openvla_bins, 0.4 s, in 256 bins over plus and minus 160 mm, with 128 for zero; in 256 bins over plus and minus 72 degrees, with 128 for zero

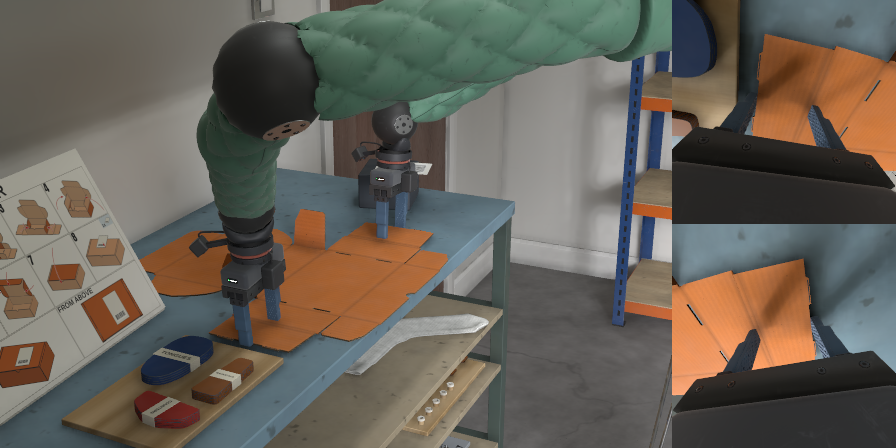R 108 6 1997, -2 96 27, 48 -23 85, 72. L -119 157 1605, 7 90 42, 47 -40 79, 72. Base. Camera 724, -2 -94 -35

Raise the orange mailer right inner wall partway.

125 112 116 128 128 128 162 131 108 127 128 128 128 163 128 128 128
